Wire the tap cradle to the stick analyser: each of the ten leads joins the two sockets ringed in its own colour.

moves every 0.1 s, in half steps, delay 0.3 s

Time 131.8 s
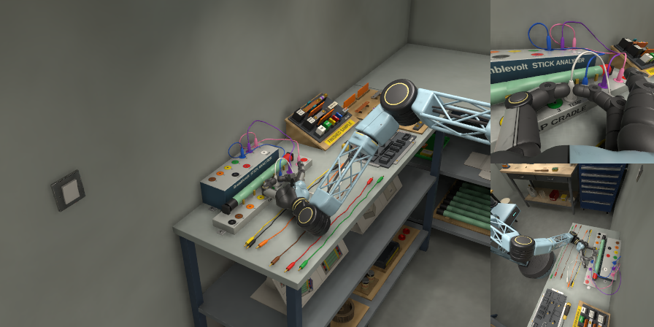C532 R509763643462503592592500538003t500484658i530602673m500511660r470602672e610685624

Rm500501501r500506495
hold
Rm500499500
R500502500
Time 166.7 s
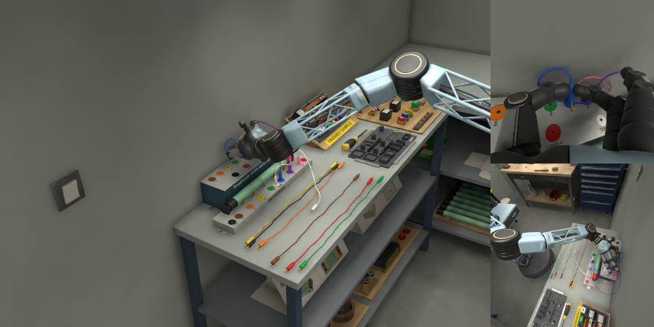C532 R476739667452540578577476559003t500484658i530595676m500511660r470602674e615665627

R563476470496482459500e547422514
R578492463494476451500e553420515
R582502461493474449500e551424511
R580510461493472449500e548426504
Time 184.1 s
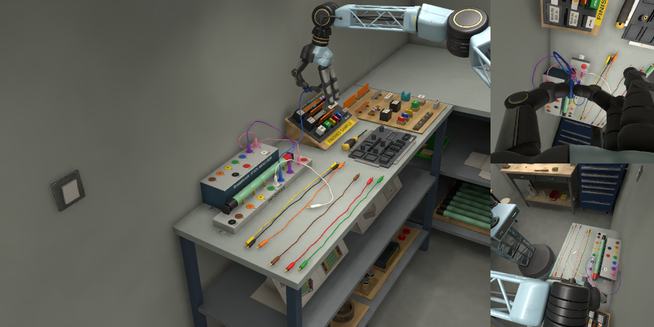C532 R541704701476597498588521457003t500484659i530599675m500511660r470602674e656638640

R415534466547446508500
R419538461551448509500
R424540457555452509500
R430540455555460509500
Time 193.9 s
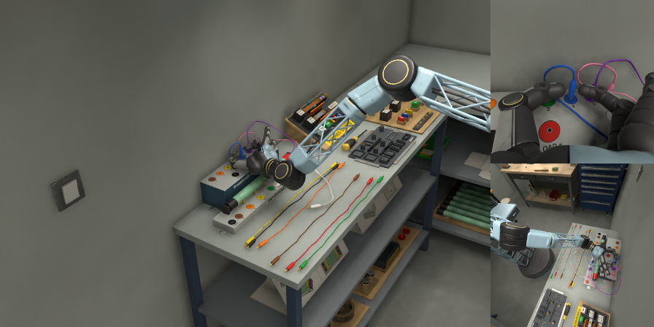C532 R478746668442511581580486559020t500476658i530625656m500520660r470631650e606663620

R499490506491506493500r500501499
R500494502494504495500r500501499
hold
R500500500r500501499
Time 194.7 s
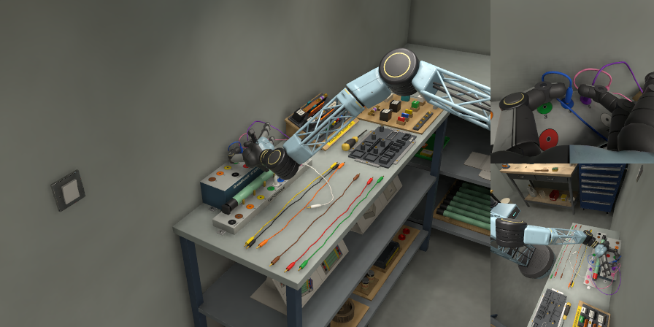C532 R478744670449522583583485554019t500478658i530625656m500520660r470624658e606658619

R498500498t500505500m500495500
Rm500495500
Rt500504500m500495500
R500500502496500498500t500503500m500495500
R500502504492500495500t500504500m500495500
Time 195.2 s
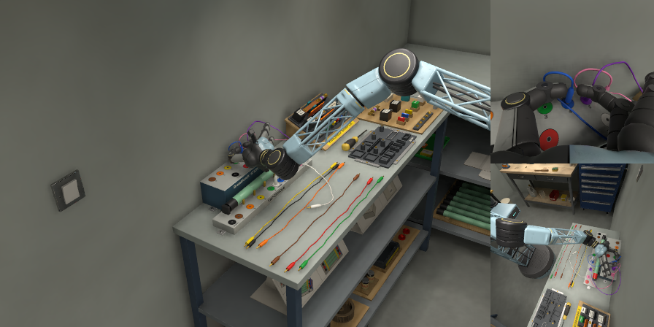C532 R478744670449522583583485554012t500481658i530625656m500517660r470623659e606658619

R500510502t500503498i500499502m500494497r500501499
R500518500t500510494i500495504m500482489r500498502e502516504
R500524500t500517489i500493506m500473481r500495504
R502526502t500518489i500490508m500471480r500492506
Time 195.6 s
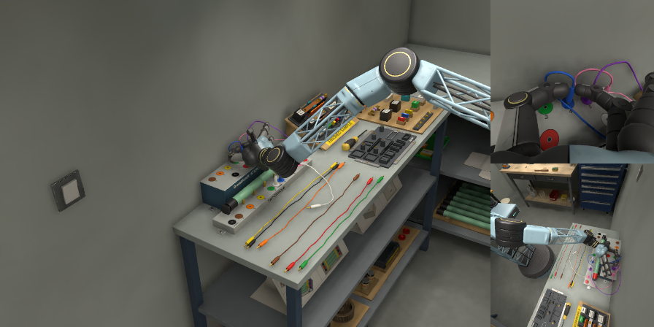C532 R478744670450526582582485555006t500483659i530625656m500513661r470623659e606657619

R502528500i500493505r500491506
R500530500t500516490i500496503r500495504
R500530500i500499501r500499501
Ri500501499r500501499
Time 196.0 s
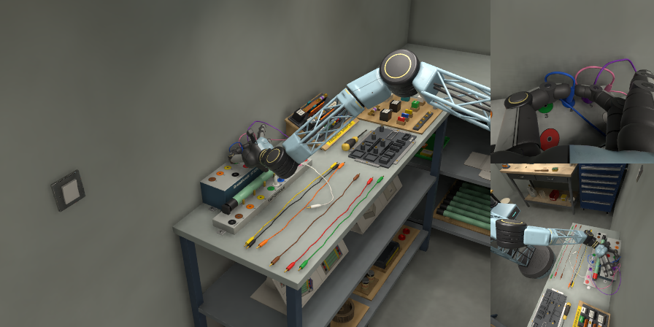C532 R478745670450526582582485555003t500485657i530612667m500512659r470613667e606659619

hold
hold
Ri500496502r500496502
Ri500494503r500495503
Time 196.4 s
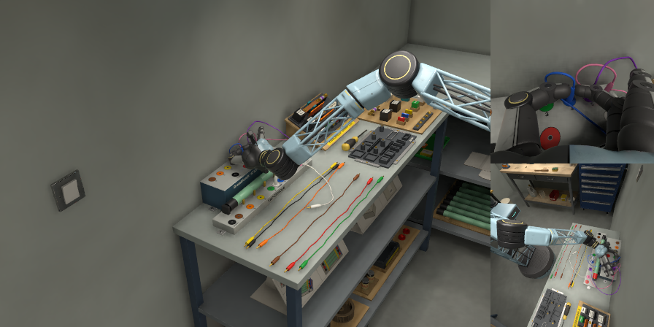C532 R478746670450526582582485555003t500485656i530608670m500512659r470608670e606660619

Ri500494503r500494503
Ri500494503r500495503
R502520502i500494503r500496502
R502510502i500494503r500496502
R502500502
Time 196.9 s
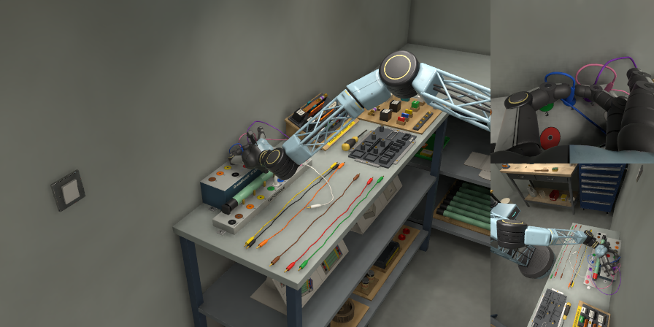C532 R478746670450526582582485555003t500485656i530603672m500512659r470603673e606660619

R502498502
hold
Ri500498500r500498500
hold
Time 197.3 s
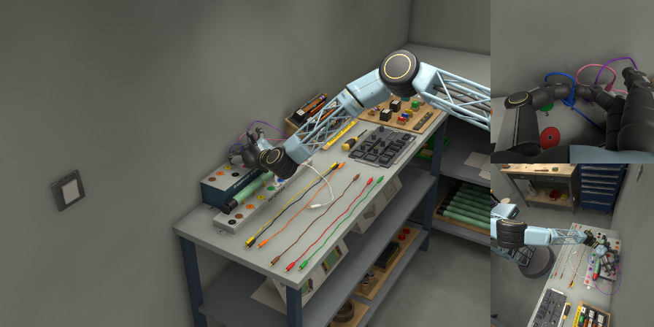C532 R478746670450527582582485555003t500485656i530597676m500512659r470598675e606659619

Rm500472481
Rt500511493i500508496m500479487r500508496
Rt500501498i500517491m500494496r500520489
Rt500495501i500522487m500506500r500521487
Rt500494501i500517489m500508500r500516489
Rt500495501i500513491m500508501r500512490
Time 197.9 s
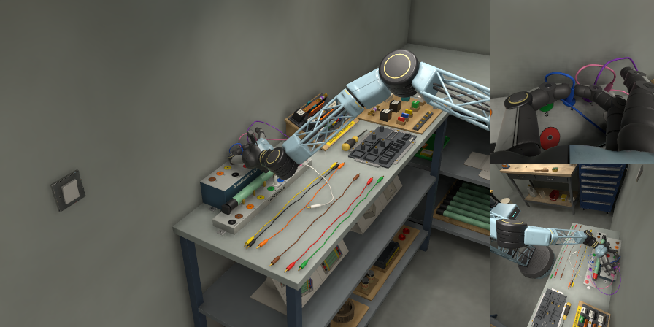C532 R478746670450526582582485555003t500485657i530596675m500512659r470598675e606659619

Rt500496501i500509493m500504501
Rt500499501i500506495
Rm500499500
hold
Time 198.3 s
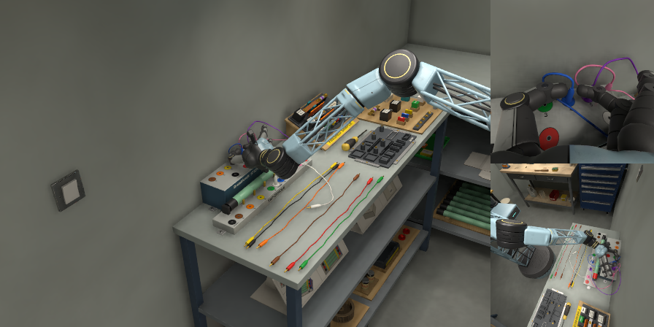C532 R478746670450526582582485555015t500480657i530619662m500519660r470620661e606659619

hold
R500502498
R500500496
R507498487
R514492477
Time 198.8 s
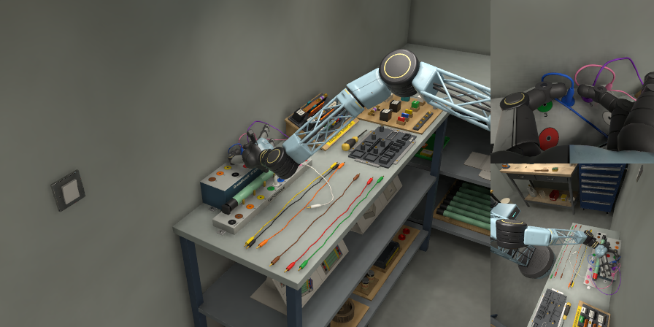C532 R478746670450526582582485555017t500478658i530624657m500519660r470625657e606659619

R521484466
R526474460498500502500
R528470456489504505500
R530472457477506510500
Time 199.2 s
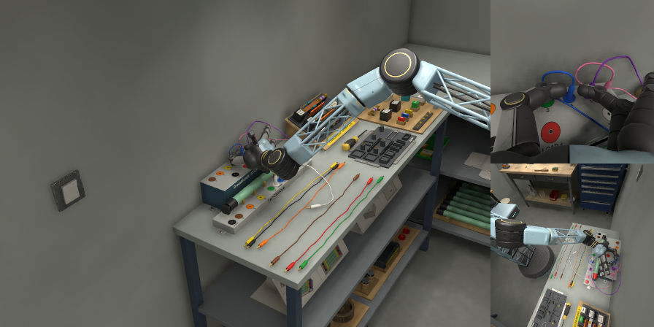C532 R480746668450526582582485555017t500478658i530624657m500519660r470625657e606658620

R532474457465512515500
R538476455454516520500e553472531
R540480453450520522500
R544486454448522519500
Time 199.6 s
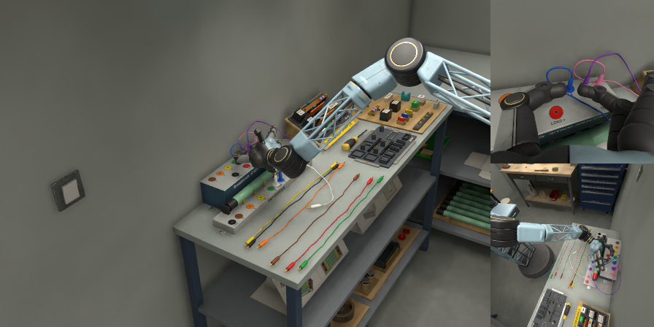C532 R485741659450530581584492554017t500478658i530624657m500519660r470625656e611650621

R544492454450524518500
R546494456450526518500
R548500458452528518500
R550504460452530516500e549514531
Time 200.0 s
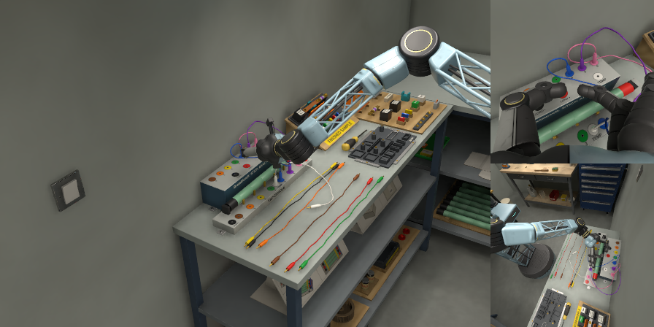C532 R494737650455549574589520541017t500478658i530625657m500519660r470625656e621645627

R550508458453532512500e547520530
R550512460453534510500
R550514462455536510500
R549518464457538508500
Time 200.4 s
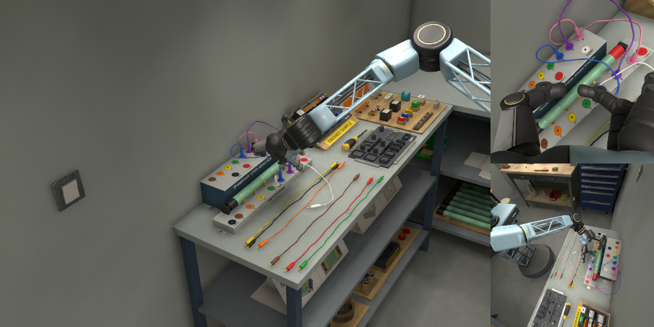C532 R503737641461567563590541513017t500478658i530625657m500519660r470625656e631645633

R549520464457540506500
R549522466457542504500
R549524468460544502500e528538519
R549526468462544499500e528544519
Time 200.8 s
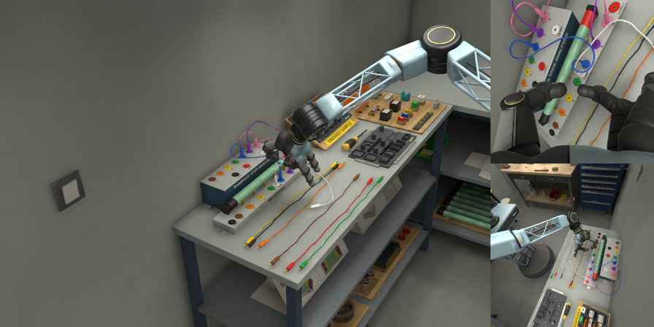C532 R514740633469582548586546477017t500478658i530625657m500519660r470625656e639649638

R549530468462544497500
R547532470462546495500
R547536472465548493500
R545538474467548491500
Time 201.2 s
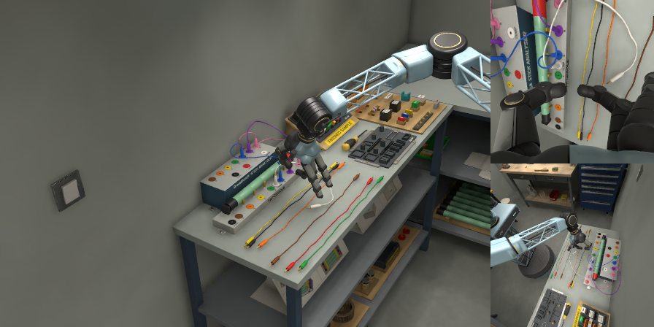C532 R524744625479593531573536442017t500478658i530625657m500519660r470625656e645656642

R542542476469548489500
R540542478471546487500e511548507
R534542483475538488500e511550507
R523536488481528490500
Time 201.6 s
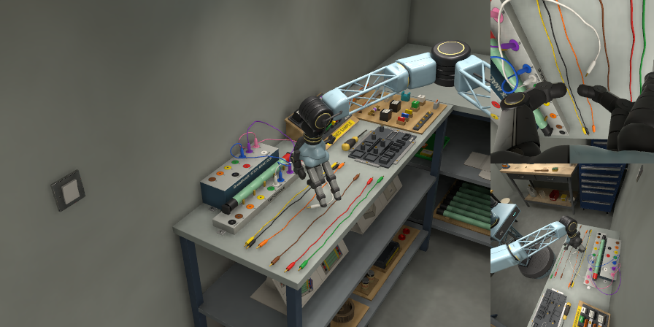C532 R534751619491599513550516415017t500478658i530625657m500519660r470625656e650664644

R515530493491514493500
R509530493
R502516498500500500500
hold
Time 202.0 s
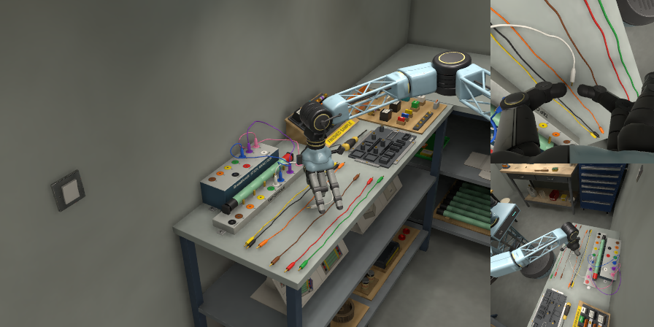C532 R541759615500600496525496403017t500478658i530625657m500519660r470625656e652673646

hold
hold
hold
R498512500
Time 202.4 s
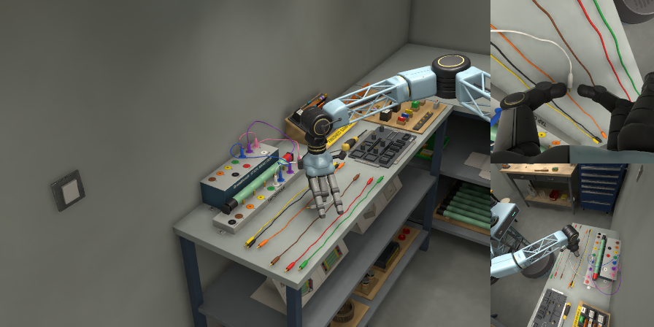C532 R542763615501600495523495403017t500478658i530625657m500519660r470625656e653675646

R498526500e494518499
R496538500500498500500
R498540500
R498534500
R500528500
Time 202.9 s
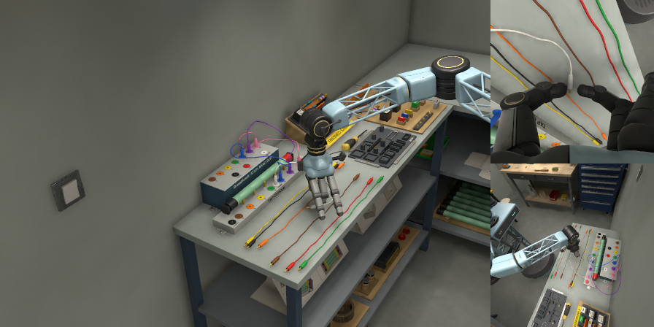C532 R542766615501600495523495403017t500478658i530625657m500519660r470625656e652677645

R500516500
R500508500
R500504500
R500502500
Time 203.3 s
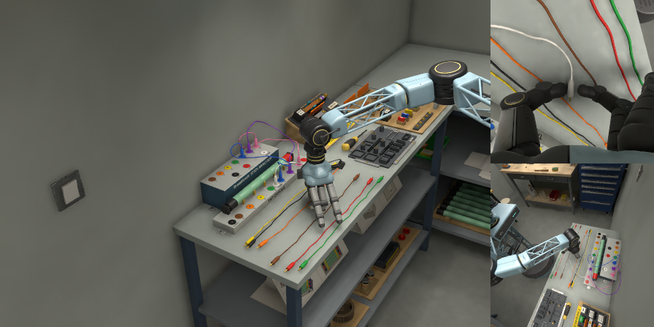C532 R541773615501600495524495403017t500478658i530625657m500519660r470625656e651680645

hold
hold
R500502500
hold
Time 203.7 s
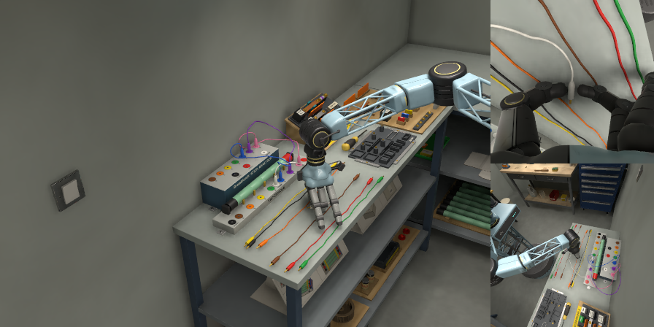C532 R541774615501600495524495403017t500478658i530625657m500519660r470625656e651681645

R500502500
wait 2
R500498500t500503500m500497500e502508500
R500494500t500505500m500495500
hold
Rt500504500m500495500
Rt500504500m500495500
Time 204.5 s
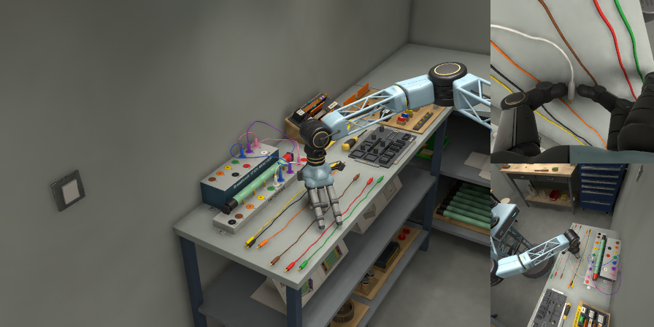C532 R541774615501600495524495403014t500480658i530625657m500517660r470625656e651682645

Rt500504500m500495500
Rt500499500m500499500
R500500498t500502498i500498502m500495497r500497503
R500492498t500503497i500496504m500494496r500496504
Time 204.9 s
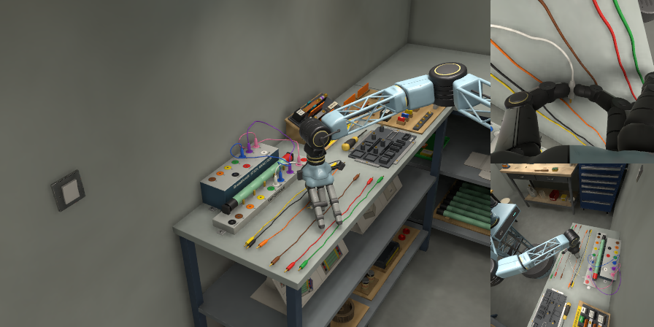C532 R541774615501600495524495403004t500484658i530625657m500512660r470625656e651682645

R500482500t500504498i500495505m500494497r500495505
R500464500i500496503r500495504
R500454500t500504498i500499501m500493497r500497502
R500464500t500505498i500498501m500492496
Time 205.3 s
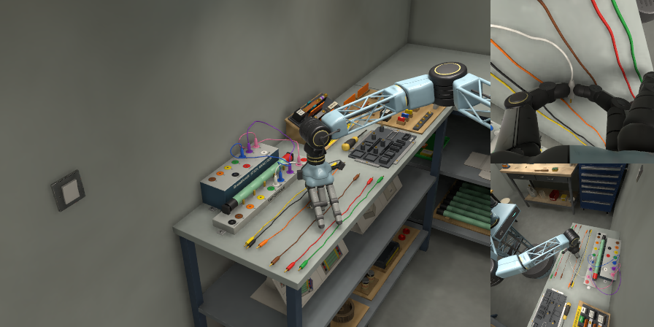C532 R541773614501600495524495403004t500484658i530622659m500512660r470622659e651681645

Rt500505497i500497502m500491495r500497502
Rt500506497m500490495r500496503
Ri500496503m500490494r500495503
R500496502500498500500t500507496i500496503m500489494r500496503
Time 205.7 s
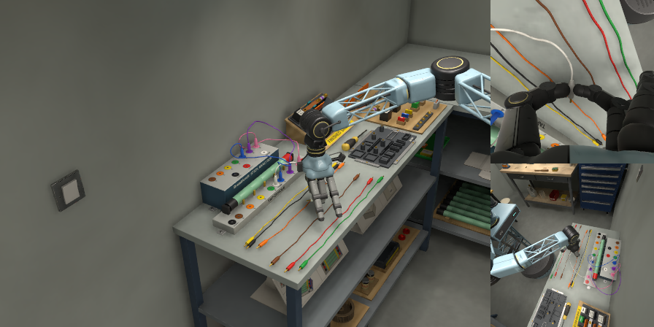C532 R542765614501600495524495403004t500484658i530618662m500512660r470618662e652677645

R503474512502492500500t500508496i500496503m500488493
R506446527506482503500e514470503
R511420551512466505500t500508495i500497502m500486492r500498501e526448504
R515408574518454506500e536438505
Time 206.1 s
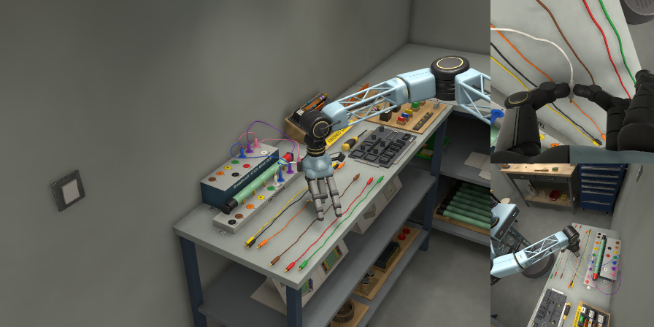C532 R541765615501600495525495403004t500484658i530614665m500512660r470613666e652677645

R516404590522448504500t500509494i500497502m500485491r500498502e540432504
R515408596524448502500e540434502
R515414600526450500500t500510494i500498501m500484490r500497502e542440500
R513416602528452501500t500511494i500498501m500483490r500498501
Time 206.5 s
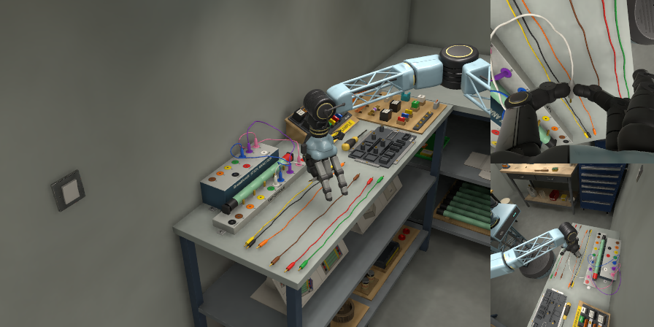C532 R544749627497600504548505413004t500484658i530611667m500512660r470611667e657667646

R511420603532454499500
R507422603534454499500t500512493i500498501m500482489r500498501
R504424607536456497500i500498502m500481488r500497502e533448493
R502426609539460495500e529456493
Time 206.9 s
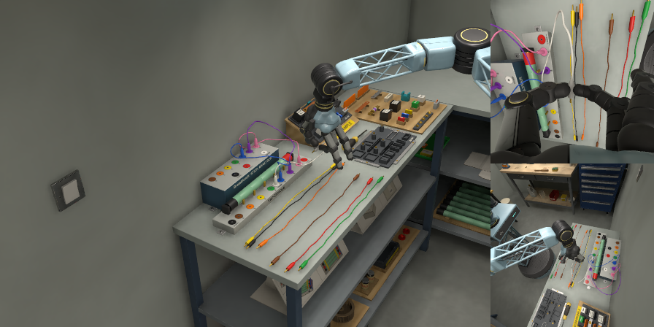C532 R546731648492597521576520438003t500485659i530608669m500512661r470609669e666655646

R496430610543462494500t500513492i500497502m500479487r500497501
R488436609545464494500t500513491i500499500m500479486r500498501
R474440610549468494500
R458454607549470492500t500514491i500498501m500478485r500498501e479478490
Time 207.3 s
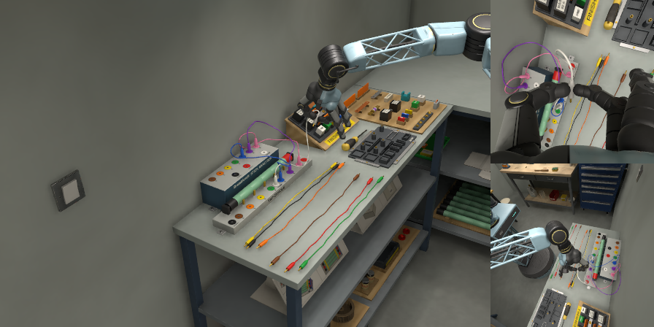C532 R547716670485590542591529470003t500485659i530607671m500512661r470606671e672644645

R426484582551474493500e444502493
R401516549553476493500t500515490i500496502m500476484r500497501e414520492
R389550504557480493500e394538490
R395572466559484493500t500516489i500497501m500475482r500498501e387554488
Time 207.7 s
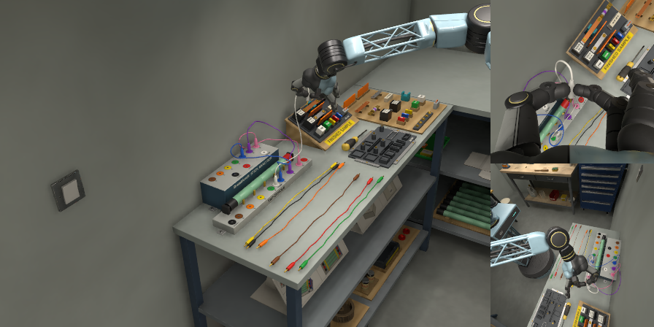C532 R541705693477573564596529501003t500485659i530605671m500511661r470603672e672637643

R403588441559486495500
R410592432558488497500t500517488i500498501m500474481r500498502
R417598424558492497500
R425598423556494499500t500518488i500498501m500473480r500497501
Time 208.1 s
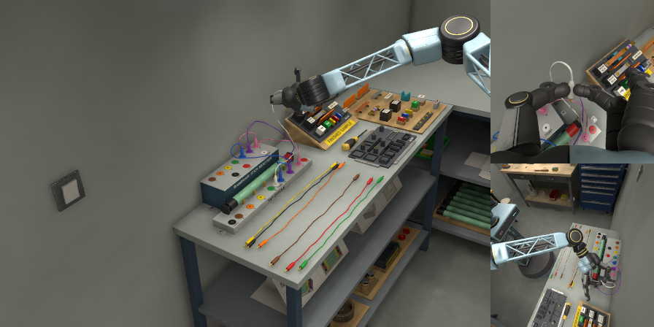C532 R520714694471547584596518523003t500485659i530600673m500511661r470601673e653643641

R440588432548496500500i500497501m500472480r500497501
R459570448536498501500e417588460
R477548466520500502500t500519487i500498501m500471479r500498501e450562473
R486532479
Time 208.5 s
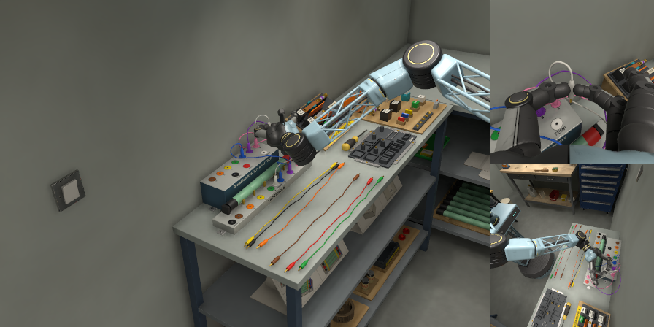C532 R504732680467513593594504533003t500485659i530599674m500511661r470598675e627659634

R495514491i500498501
R498506496
hold
hold
